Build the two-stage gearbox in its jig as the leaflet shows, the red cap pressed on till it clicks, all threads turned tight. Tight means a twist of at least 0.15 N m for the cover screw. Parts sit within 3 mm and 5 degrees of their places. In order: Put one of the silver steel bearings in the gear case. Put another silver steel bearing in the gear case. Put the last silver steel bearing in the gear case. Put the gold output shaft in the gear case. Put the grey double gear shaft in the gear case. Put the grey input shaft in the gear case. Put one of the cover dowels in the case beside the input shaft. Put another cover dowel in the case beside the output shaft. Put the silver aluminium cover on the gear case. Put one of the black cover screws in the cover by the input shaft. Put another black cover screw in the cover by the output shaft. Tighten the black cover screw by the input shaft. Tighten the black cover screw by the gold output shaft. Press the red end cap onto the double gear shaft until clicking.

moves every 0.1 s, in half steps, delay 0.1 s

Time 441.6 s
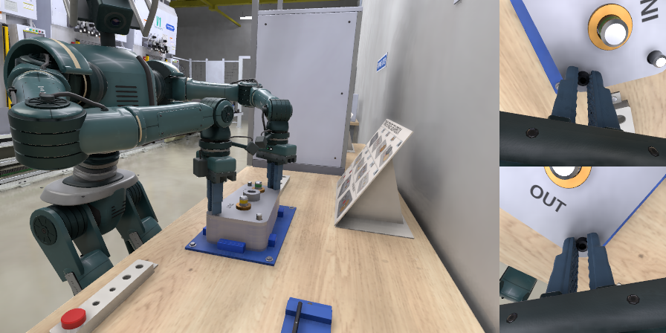C514 R480566409499600500533501406012e431516352 L517568456499600500446499584012e498502528

R500500500498608500500 L498500500500596498500
R500500500498608500500 L498500500500598500500
R500500500500608500500 L498500500500598500500
R500500500500608500500 L500500502500596500500
R500500500498608500500 L500500502500596500500
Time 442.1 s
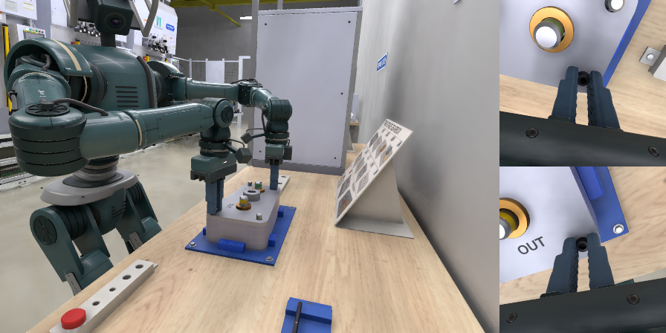C514 R480566409499600501436500423012e431519352 L517568456500600501534500594012e498501528

R498500498498608500500 L500500502500598500500
R498500498500608500500 L500500502500598500500
R498500498500608500500e498506500 L500502500500590500500
R498500498500608502500 L500502500500556500500
R498500500500602502500
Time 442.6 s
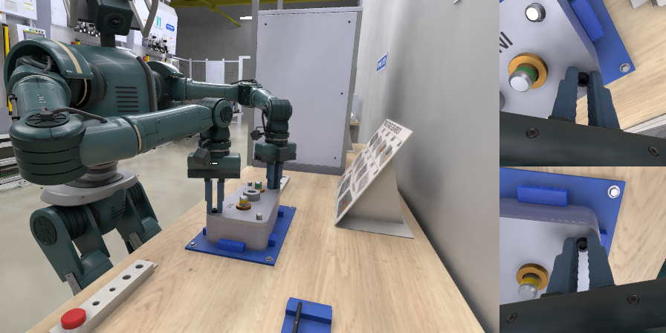C514 R480566409500600500401500515012e430522353 L517568456499600500591500542012e498502528

R498500500500564502500
R498500500500522500500
hold
hold
hold
R498500500500500502510 L500502500500500500510
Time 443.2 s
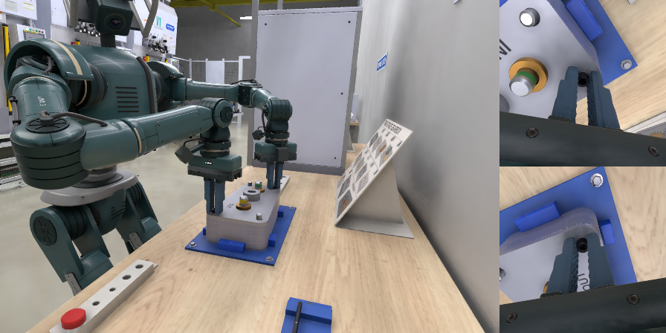C514 R480566409500600500409500542012e430523353 L517568456499600501592500540012e498502528

hold
hold
hold
R502498500 L502498500
R500480500 L500482500
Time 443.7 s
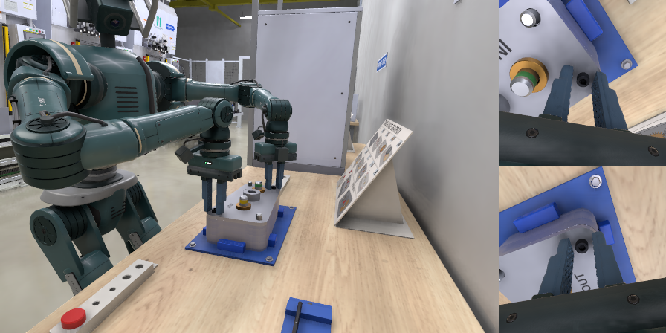C514 R479566409499600500409499542022e431523353 L517568456499600501592500540022e498502528

R497458495 L500460502
R487440478 L497438510e498464512
R478436460500496500524e474458470 L491424521500500500540e498454526
R474458458500482500500e464464468 L481430546500500500540
R472486457500468500500 L473446571500500500540
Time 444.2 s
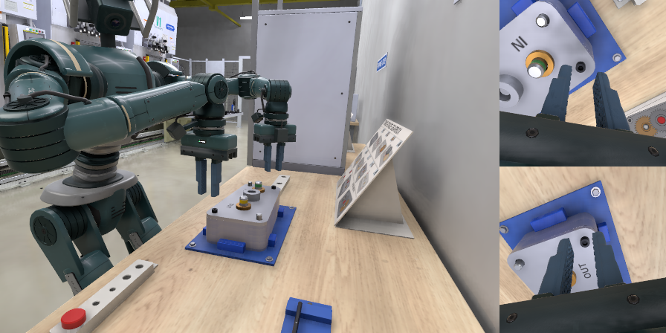C514 R475553401499600500407499537031e426515348 L515551461500600500592500540033e498493534

R466502442500464500500 L471460587500500500537
R455508423500462500500 L468468590500500500500
R450508416500462500500 L467472586
R450510416500464500500 L470476582500500500500
R452510416498464500500 L476482565
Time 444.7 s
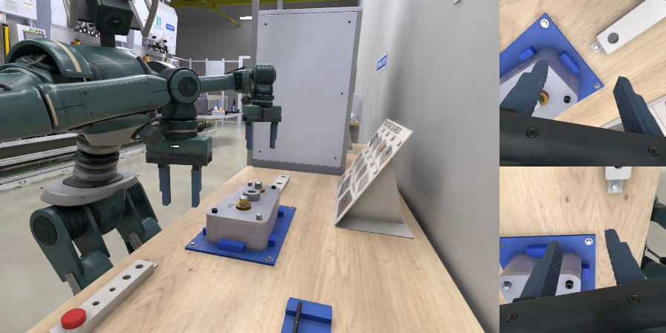C514 R463555381500600501400500502046e403511339 L506542485500600499591500540070e490490559

R450510416498462500500 L483488544
R450510416500462500500 L493494521
R450510416500462500500 L497498508
R450510416500462502500
R451508418500462502500
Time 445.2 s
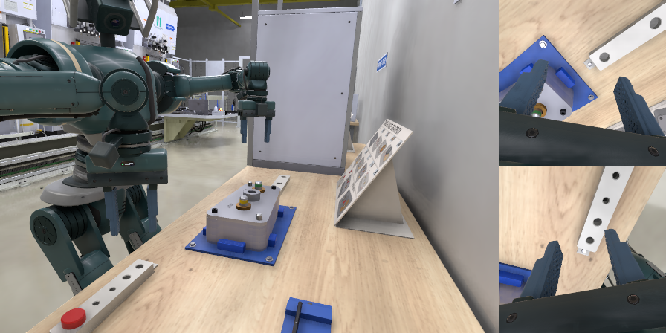C514 R450557358500600501406500467046e378503337 L504540491500600500592500540070e486490565

R458510429500462500500
R464514440500464500500
R467530447498472500500
R473548453498484500500
R482554469500492500500
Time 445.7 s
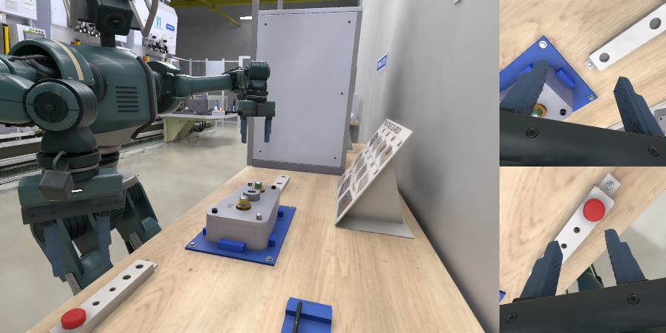C514 R440564342500600501418500442046e366497340 L504540491500600500591500540070e487490564

R490552484
R497542495
R500530500
hold
R500504500
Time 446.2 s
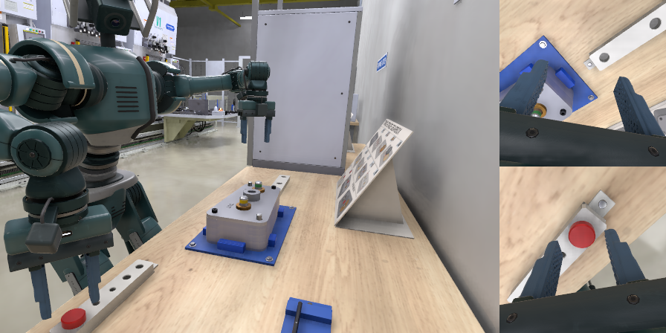C514 R439574340500600501419501441046e367498340 L504540491500600500591500540070e487490564

hold
hold
R502508500
R502518500
R502522500
R500522500
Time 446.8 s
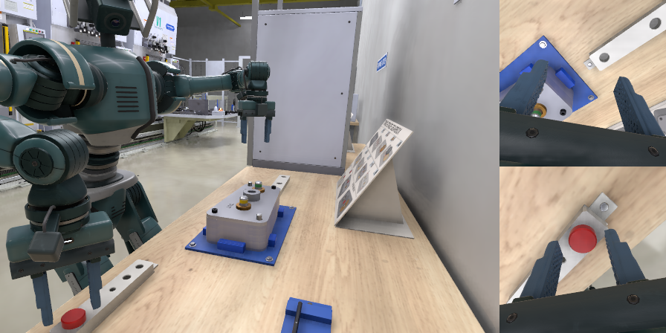C514 R439578340500600501419501441046e368499339 L504540491500600500591500540070e487490564

hold
R500504500
R502500500
R500500500500500500460
R500498500500500500460
R500500500500500500460
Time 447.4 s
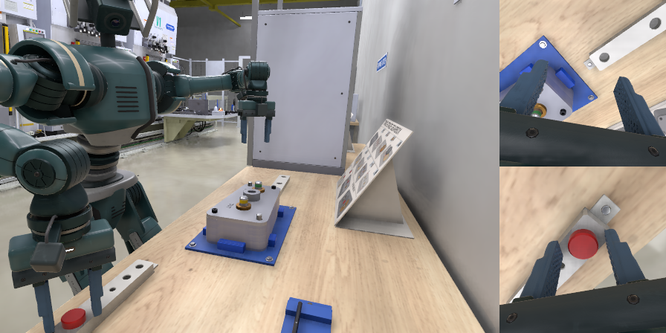C514 R439579340500600501419500441040e369499339 L504540491500600500591500540070e487490564

R500500500500500500465
hold
hold
R500490500
R502472500
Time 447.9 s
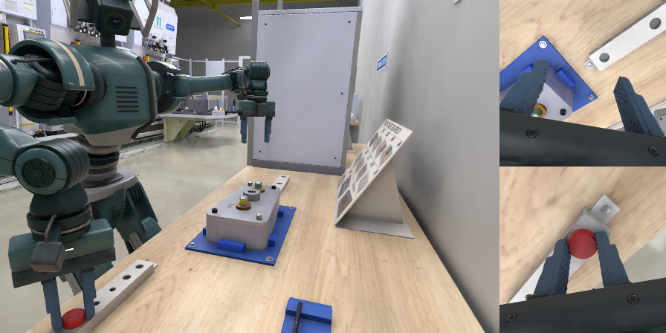C514 R439579340500600501419500441028e368499339 L504540491500600500591500540070e487490564

R507448509
R515430522
R522432532500494500500
R525456538500482502500
R531476547500472502500
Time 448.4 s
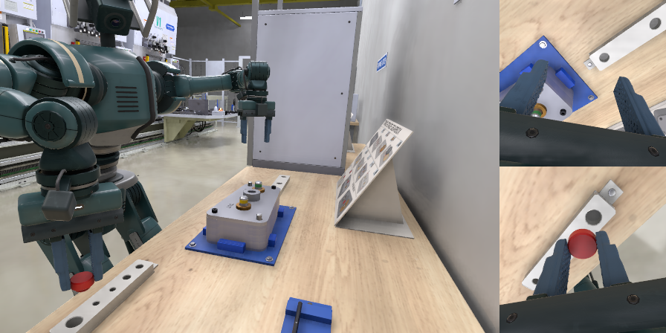C514 R443564345500600501422500438028e370499339 L504540491500600500591500540070e487490564

R544482561500466500500
R552480574500464500500
R555480581500464500500e576528491
R556482583502464500500
R556480583502464500500
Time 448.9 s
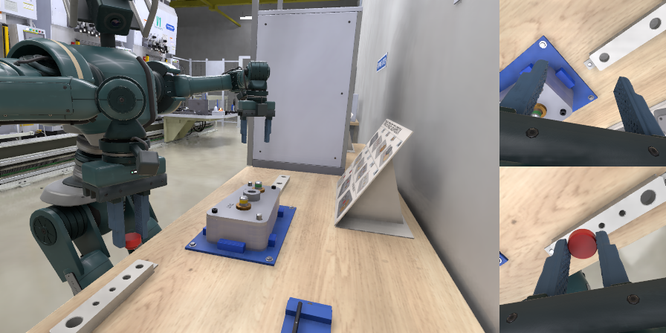C514 R455558364499600500446500416028e388507337 L504540491500600500591500540070e487490564

R554482583500464500500
R555480581500464498500
R556480583502464500500
R556480583500464500500
R554480583500462500500
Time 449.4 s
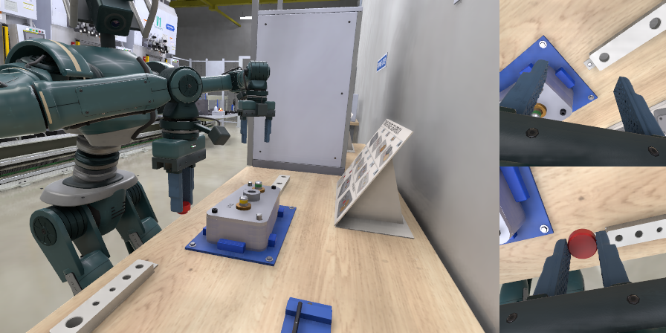C514 R471553387499600500479500402028e416512343 L504540491500600500591500540070e487490564

R554480583500462500500e593484542
R554480583500464498500e585470543
R556480583502464498500e580464548
R554480583502464500500e577470556
R554480583500464500500e573480563
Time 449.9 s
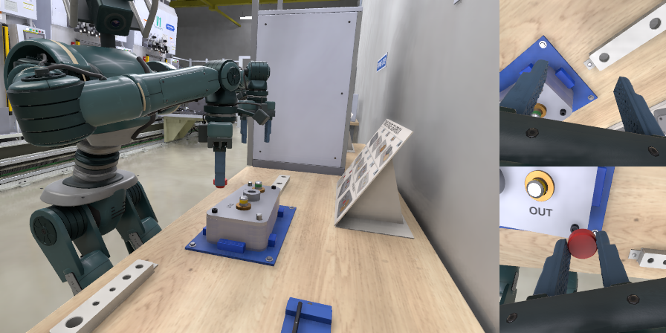C514 R486547410499600500515500401028e440506357 L504540491500600500591500540070e487490564

R549484576500464498500
R541488563500464498500
R535502552500470498500
R533522549500480498500
R527538538502488500500
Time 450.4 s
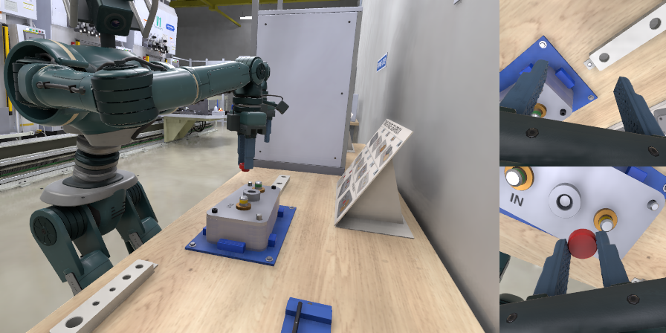C514 R498545428500600499545500411028e453504372 L504540491500600500591500540070e487490564

R515548522
R507546507
R502534502
R500520500
R498510500
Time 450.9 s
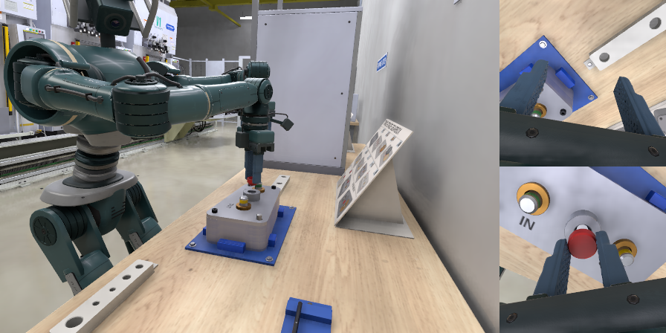C514 R501556433499600500548500412028e455509375 L504540491500600500591500540070e487490564

hold
hold
hold
R500504500498500500500
R498510498
R498514500
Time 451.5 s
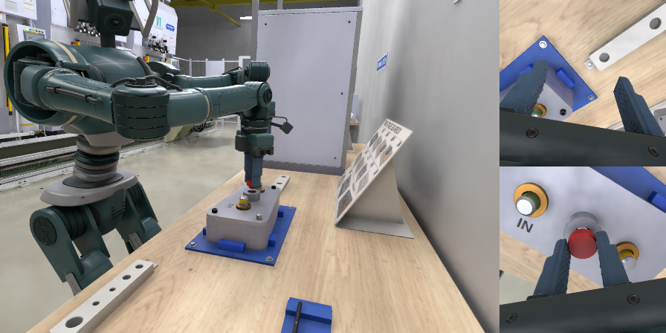C514 R501557433499600499548500412028e454510375 L504540491500600500591500540070e487490564

R500516500
R500518500
R500518500
R500516500
R500520500
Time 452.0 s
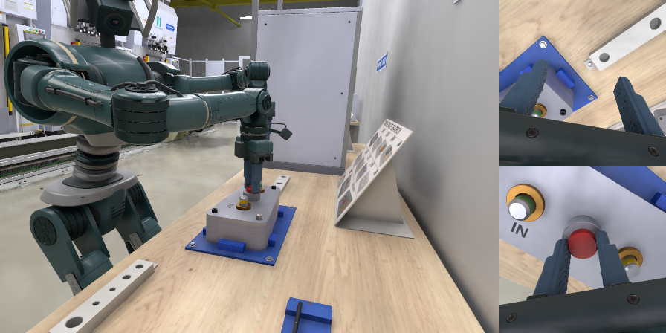C514 R501561432500600500548500412028e454511375 L504540491500600500591500540070e487490564

R500522500
R500520500
R500514500
R500508500
R500500500
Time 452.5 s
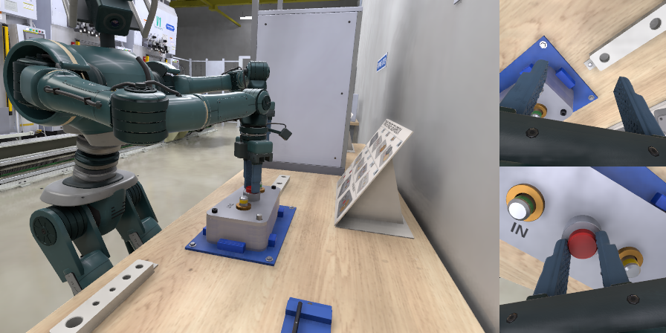C514 R501561432500600499548500412028e454511375 L504540491500600500591500540070e487490564

R500494500
R500492500
hold
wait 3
R500492500500500500510
hold
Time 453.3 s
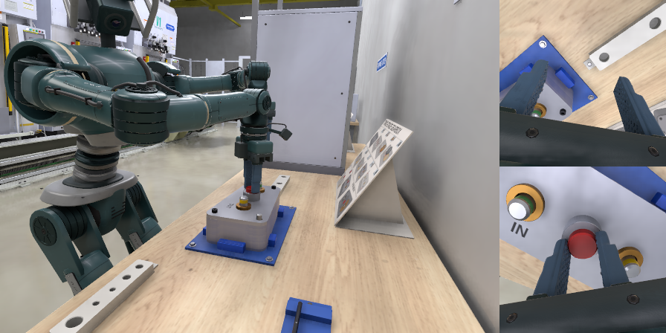C514 R501561432499600500548500412028e454511375 L504540491500600500591500540070e487490564

hold
hold
R500494500
R500476500
R493454495
